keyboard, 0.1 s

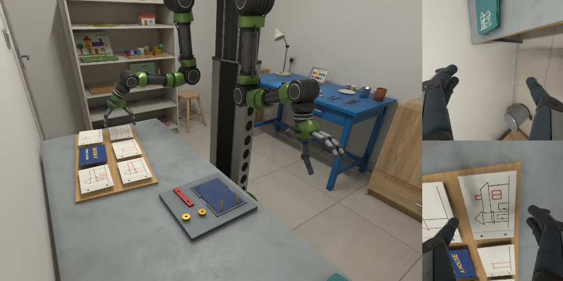R -457 535 1206, 0 100 0, 92 0 40, 120, tips 0 -69 145, 12 68 147, -12 68 147. L 356 410 665, 32 58 -75, -22 81 54, 120, tips 0 69 146, 12 -68 147, -12 -68 147. Base. Camera 611, 1 46 89, 100 -2 0

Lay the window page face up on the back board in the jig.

-
